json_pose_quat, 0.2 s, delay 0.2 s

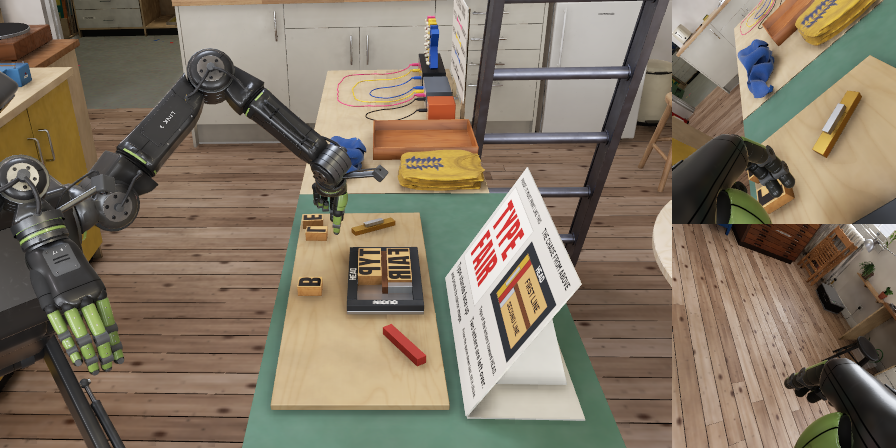R 424 29 265, 0 0 -100, 100 0 0, 96, tips 15 -12 123, 21 106 124, 4 106 125, -13 107 122, -28 104 102. L 149 690 89, -7 -1 -100, 75 -66 -5, 39, tips 15 -20 124, 24 -74 125, 6 -74 125, -10 -40 66, -22 -39 60. Base. Camera 1216 -202 828, -68 56 -47, 65 76 -3
{"right": {"position": [0.424, 0.029, 0.265], "rotation": [0.001, -0.707, -0.707, 0.001], "gripper": 0.096, "thumb": [0.015, -0.012, 0.123], "index": [0.021, 0.106, 0.124], "middle": [0.004, 0.106, 0.125], "ring": [-0.013, 0.107, 0.122], "little": [-0.028, 0.104, 0.102]}, "left": {"position": [0.149, 0.690, 0.089], "rotation": [0.011, -0.911, -0.411, 0.034], "gripper": 0.039, "thumb": [0.015, -0.020, 0.124], "index": [0.024, -0.074, 0.125], "middle": [0.006, -0.074, 0.125], "ring": [-0.010, -0.040, 0.066], "little": [-0.022, -0.039, 0.060]}, "base": [0.000, 0.000, 0.000]}

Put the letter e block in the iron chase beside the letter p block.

{"right": {"position": [0.423, 0.029, 0.265], "rotation": [0.000, -0.707, -0.707, 0.001]}, "left": {"position": [0.048, 0.722, 0.080], "rotation": [-0.037, -0.903, -0.423, 0.067], "gripper": 0.038, "middle": [0.006, -0.074, 0.126], "little": [-0.022, -0.039, 0.059]}}
